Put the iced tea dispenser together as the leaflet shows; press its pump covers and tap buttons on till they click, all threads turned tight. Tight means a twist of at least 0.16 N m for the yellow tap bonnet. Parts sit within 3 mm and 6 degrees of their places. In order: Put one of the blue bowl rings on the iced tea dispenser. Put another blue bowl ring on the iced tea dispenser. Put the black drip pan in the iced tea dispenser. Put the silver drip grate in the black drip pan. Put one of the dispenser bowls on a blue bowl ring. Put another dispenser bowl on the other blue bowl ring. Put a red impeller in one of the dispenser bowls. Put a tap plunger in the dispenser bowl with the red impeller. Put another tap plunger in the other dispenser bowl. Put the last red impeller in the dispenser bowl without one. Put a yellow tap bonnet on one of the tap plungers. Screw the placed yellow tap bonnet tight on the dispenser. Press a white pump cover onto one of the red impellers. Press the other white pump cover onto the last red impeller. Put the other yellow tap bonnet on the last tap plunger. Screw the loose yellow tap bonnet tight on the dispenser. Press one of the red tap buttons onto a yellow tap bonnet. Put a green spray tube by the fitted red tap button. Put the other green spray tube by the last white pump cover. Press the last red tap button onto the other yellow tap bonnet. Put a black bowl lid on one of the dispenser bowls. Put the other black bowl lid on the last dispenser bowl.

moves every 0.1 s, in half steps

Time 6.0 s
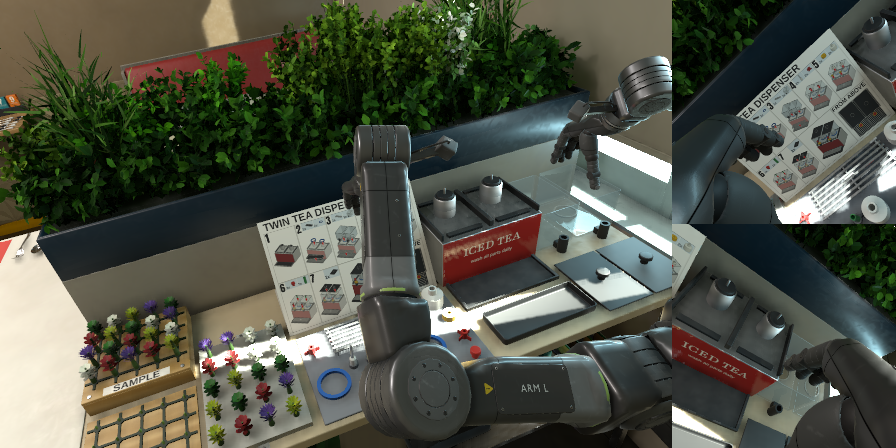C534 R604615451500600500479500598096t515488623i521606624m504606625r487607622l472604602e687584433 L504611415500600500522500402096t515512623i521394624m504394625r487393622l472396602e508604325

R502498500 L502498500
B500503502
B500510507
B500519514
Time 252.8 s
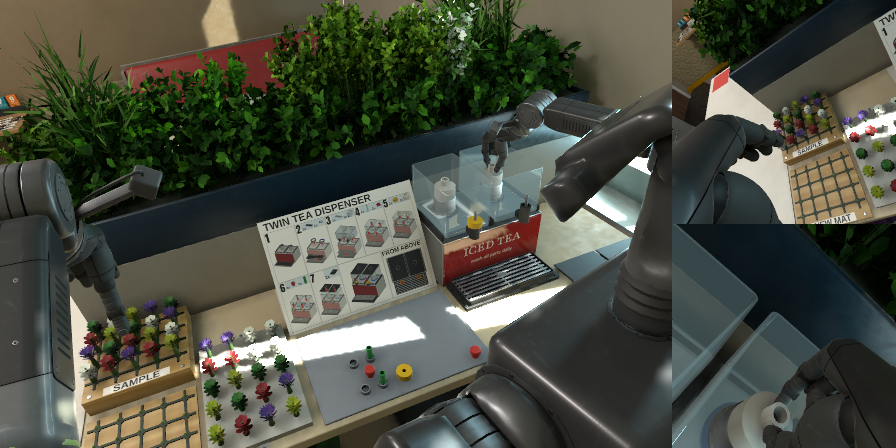C534 R586650526498600504459495591007t515531624i516562625m507545563r490542556l478542550e644604440 L418585352500600500552500415096t515512623i521394624m504394625r487393622l472396602e454572267

hold
hold
Rt501519494i502483494r500501500
hold
R502498500500498498500
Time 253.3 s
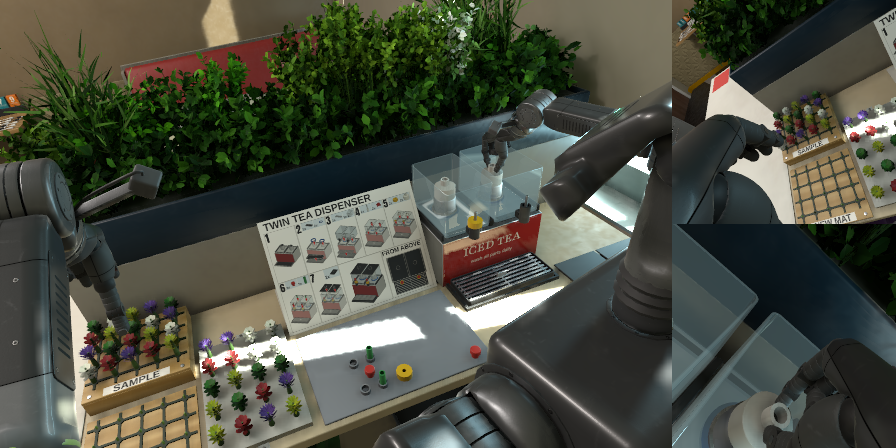C534 R586650526498600504459495591007t515531624i515561625m507545563r490543556l478542550e645604440 L418585352500600500552500415096t515512623i521394624m504394625r487393622l472396602e454572267

R502492500
R502490500498498498500t502520493
hold
R502492500500500500500
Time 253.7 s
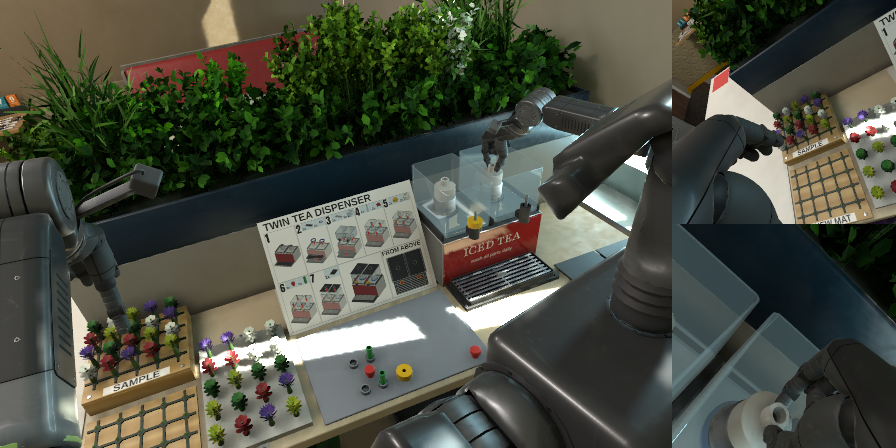C534 R586649526499600503458497591007t515531624i515562625m507545563r490543556l478542550e644603440 L418585353500600500552500415096t515512623i521394624m504394625r487393622l472396602e454572267

hold
hold
R502498498
hold
R502496498
hold
R502498498
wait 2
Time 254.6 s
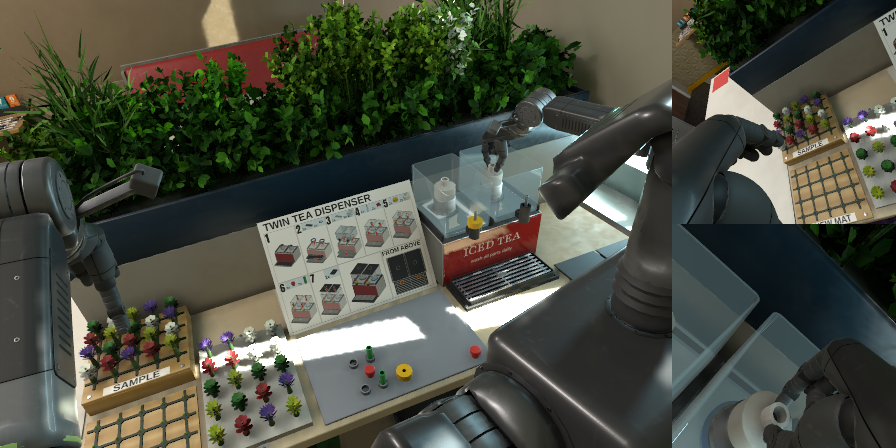C534 R586649526499600503458497591007t515532624i515562625m507545563r490543556l478542550e645603440 L418585353500600500552500415096t515512623i521394624m504394625r487393622l472396602e454572267

hold
Rt501515495i503486495
R502494500t500505499i501495499
R502492500t500499500i500501500
Rt500499500i499501500
R502494500t500498500i500502500
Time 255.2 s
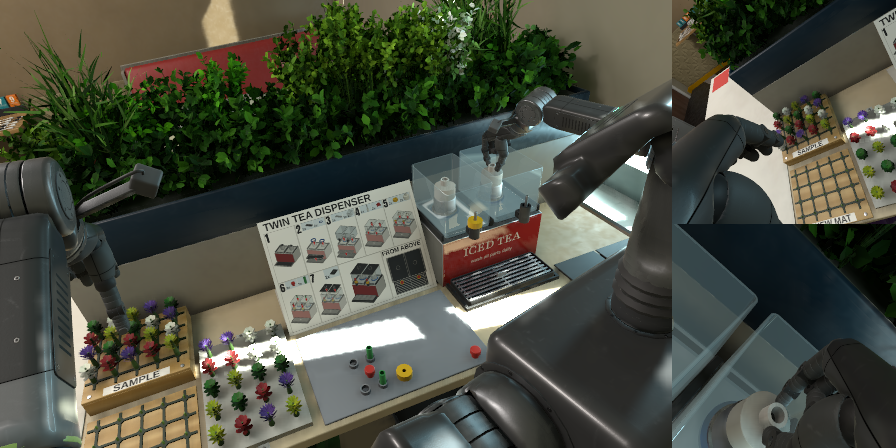C534 R587649526499600503458497591010t515530624i515564626m507545563r490543556l478542550e644603440 L418585353500600500552500415096t515512623i521394624m504394625r487393622l472396602e454572267

Rt500498500i500502500
Rt500494500i500505500m500500502r500499501l500499501
Rm500499505r500500503l501497503
Ri500504500m500498507r500499504l500499504
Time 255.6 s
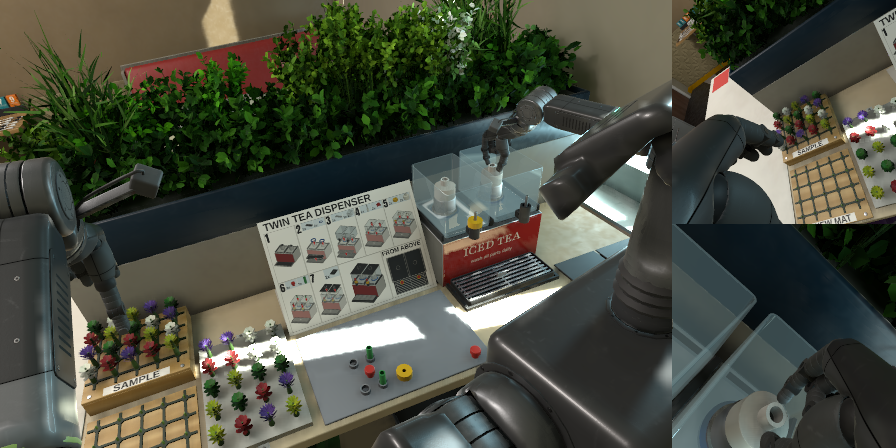C534 R587648526499600503458497591017t515524624i515569626m507544566r490543558l478540552e644603440 L418585353500600500552500415096t515512623i521394624m504394625r487393622l472396602e454572267

Rm499498508r500497505l501498504
Rm499500506r500498506l500499505
Rm500500502
Rm500501502r500501503l500500503
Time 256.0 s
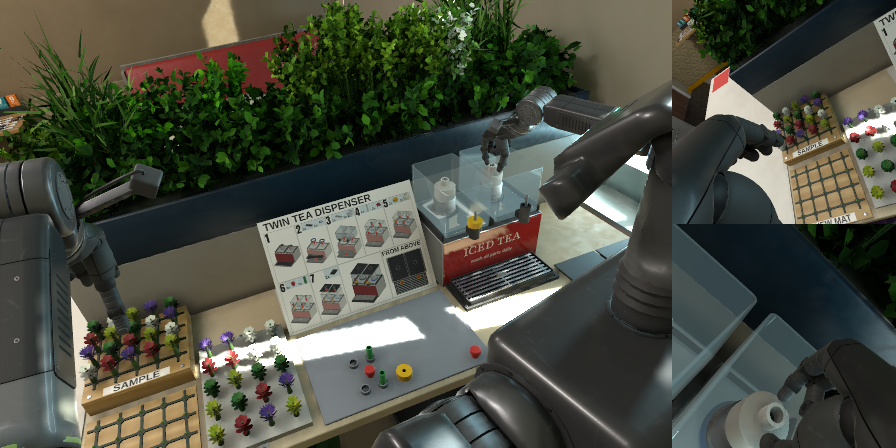C534 R587648526499600503458497591018t515524624i515571626m506543572r490540564l478539557e644603440 L418585353500600500552500415096t515512623i521394624m504394625r487393622l472396602e454572267

Rr500500502l501500502
hold
Rm500500501
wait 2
R500480500
R500462498t500497501i500502500
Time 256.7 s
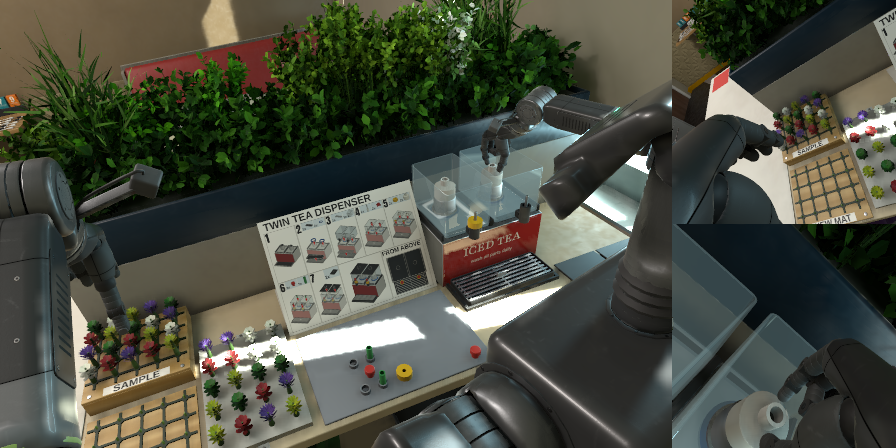C534 R587648526499600503458497591018t515524624i515571626m506543574r490540566l479539559e644603440 L418585353500600500552500415096t515512623i521394624m504394625r487393622l472396602e454572267

R498450492500502500500t500492501i500508500
R496452482500504500500t500492500
R489450464500508500500
R480446443500510500500
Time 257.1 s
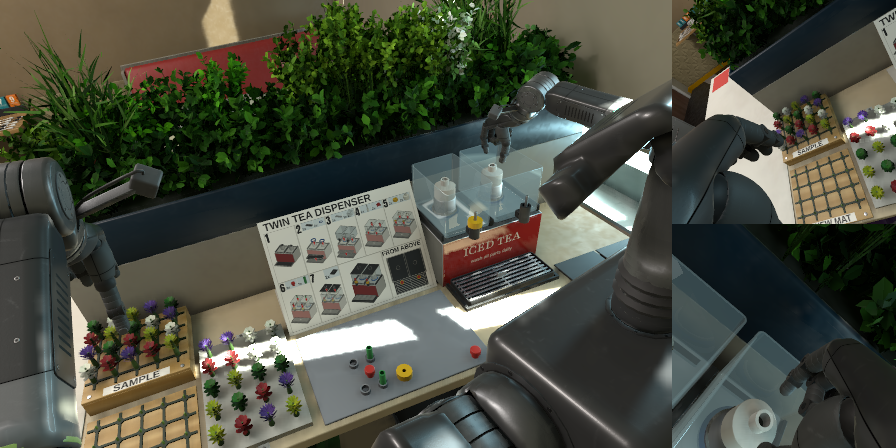C534 R585638523499600503461497592030t515516624i515578626m506544574r490540566l479539559e646600439 L418585353500600500552500415096t515512623i521394624m504394625r487393622l472396602e454572267

R468448423500514500500
R459456410500514500500e518476488
R452468404498514500500
R449480400498514500500
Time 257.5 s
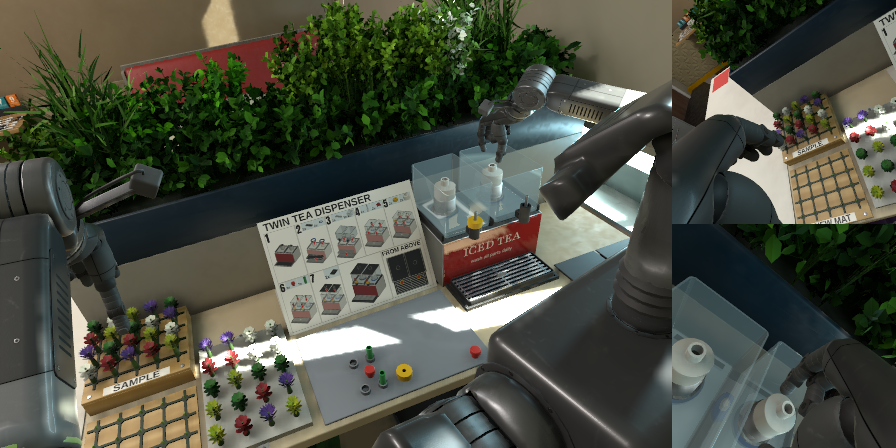C534 R578629506499600504469496595031t515515624i515579626m506544574r490540566l479539559e650595436 L418585352500600500552500415096t515512623i521394624m504394625r487393622l472396602e454572267

R445494399498516498500
R443504401500516500500
R439512402498516500500e470488512
R440520404498514500500e460482514
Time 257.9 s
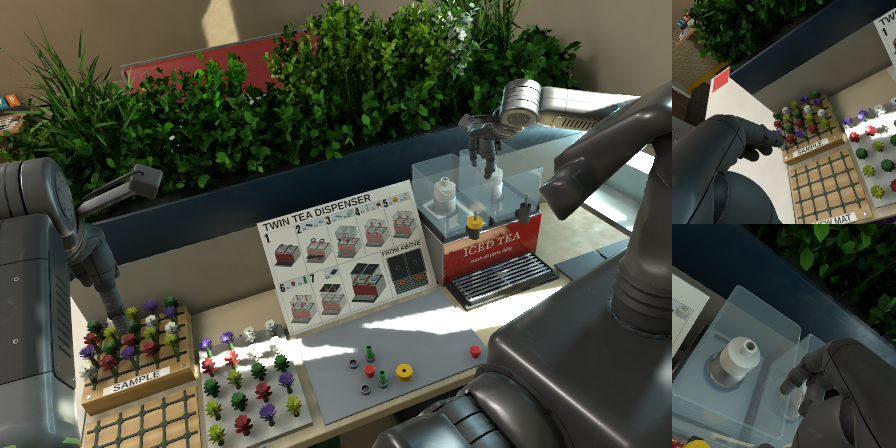C534 R568629488500600504479496598031t515515624i515579626m506544574r490540566l479539559e647594438 L418585352500600500552500415096t515512623i521394624m504394625r487393622l472396602e454572267

R440526406498514500500
R441530408498516500500
R441536410498516500500
R441540412498514500500
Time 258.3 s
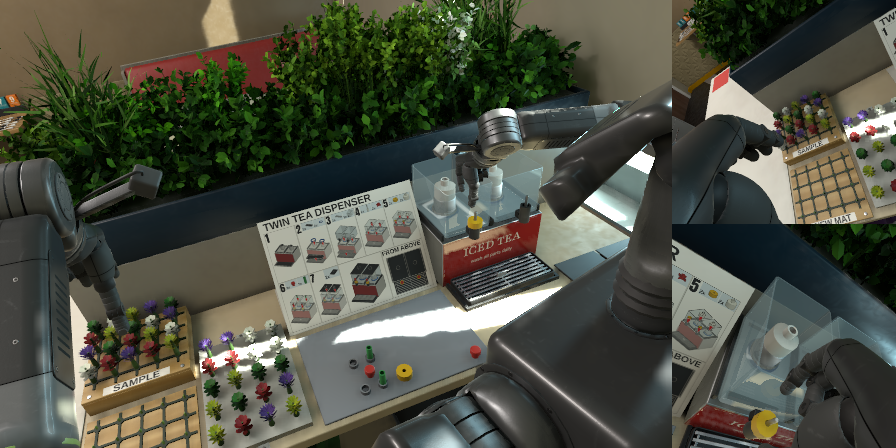C534 R554636467500600503490497599031t515515624i515579626m506544574r490540566l479539559e636592441 L418585352500600500552500415096t515512623i521394624m504394625r487393622l472396602e454572267

R442544416498514500500
R444548417498516500500e409500516
R442552416500516500500
R444554417500516500500
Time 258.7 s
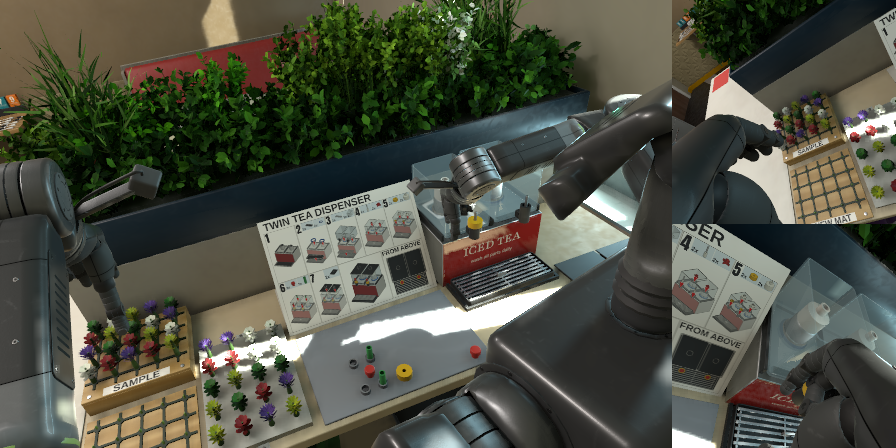C534 R544644453500600503500497600031t515515624i515579626m506544574r490540566l479539559e618592445 L418585352500600500552500415096t515512623i521394624m504394625r487393622l472396602e454572267

R445558421498514500500e389496496
R446560423498514500500e387478486
R446562427500516500500e384494481
R449566429500516500500e390538481
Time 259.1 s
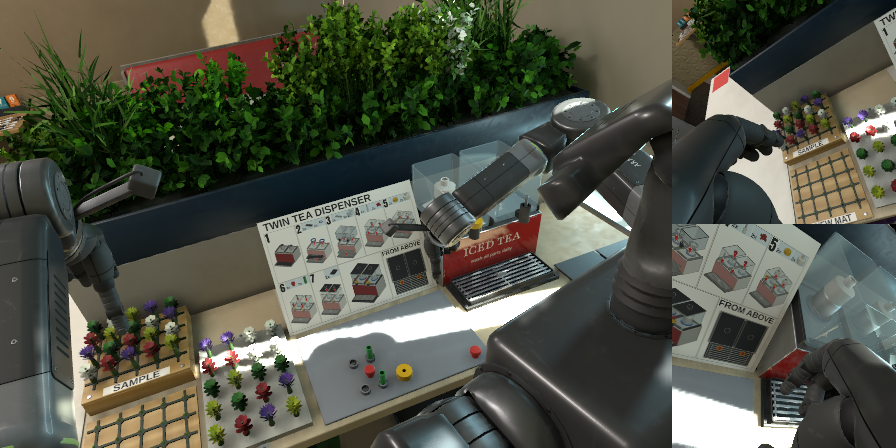C534 R531657435501600503511497599031t515515624i515579626m506544574r490540566l479539559e595592443 L418585352500600500552500415096t515512623i521394624m504394625r487393622l472396602e454572267

R449572429498516500500e398558478
R450572433498514500500
R452580434498514500500
R455580438500514502500
